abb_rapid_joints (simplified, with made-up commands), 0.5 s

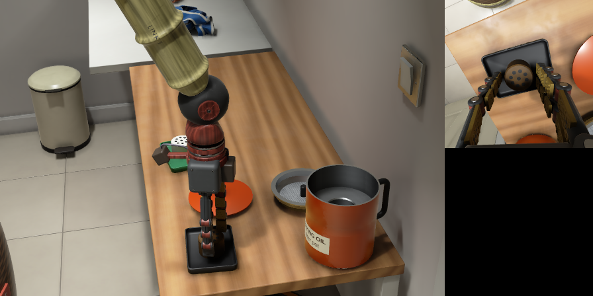R joints -22 26 37 93 0 25 21, 522 199 44, 0 0 -100, 0 100 0, 60. Torso joints 262. Camera 706 -734 816, -14 84 -53, 99 14 -4
MoveAbsJ [-21.9,25.8,36.5,92.8,0.4,24.7,21.5], v10, fine, tool0;
g_MoveTo 59.8;
Set_torso [261.7];

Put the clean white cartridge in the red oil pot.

MoveAbsJ [-23.1,22.5,35.2,94.4,0.2,27.8,22.9], v80, fine, tool0;
g_MoveTo 67.8;
